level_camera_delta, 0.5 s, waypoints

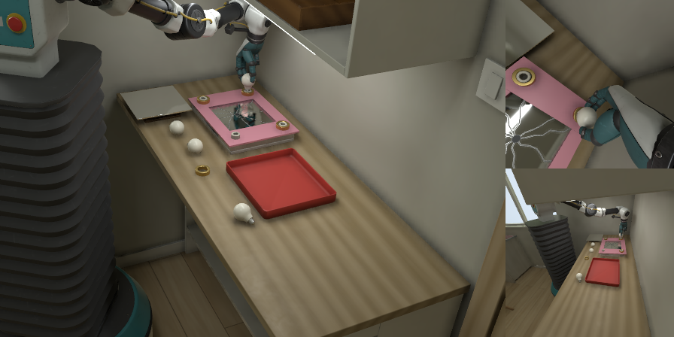R 40 937 1948, 18 93 -33, -44 37 82, 37, tips 15 22 124, 24 74 125, 6 73 125, -10 42 57, -22 42 51. Base. Camera 1033, 3 55 83, 100 -6 0

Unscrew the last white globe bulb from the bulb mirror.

R500500499500500500519t500489500i500508500m500509500r500498507l500499505
